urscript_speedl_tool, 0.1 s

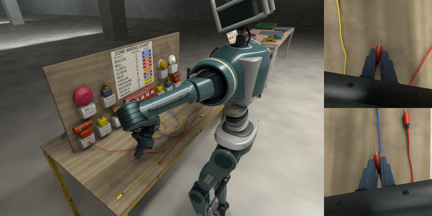R 310 690 1279, 24 85 46, 91 -4 -41, 11. L -146 690 696, -40 88 -26, -59 -3 81, 11. Base. Camera 744, -1 51 86, 100 3 0

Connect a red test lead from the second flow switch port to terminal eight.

speedl(in_tool([0.120, -0.138, -0.027, 0.32, 0.11, -0.63]), a=5) # right
rq_move(255) # right
speedl(in_tool([-0.040, 0.209, -0.099, -0.36, -0.08, 0.48]), a=5) # left
rq_move(255) # left
set_base([0.000, 0.000, 0.00])
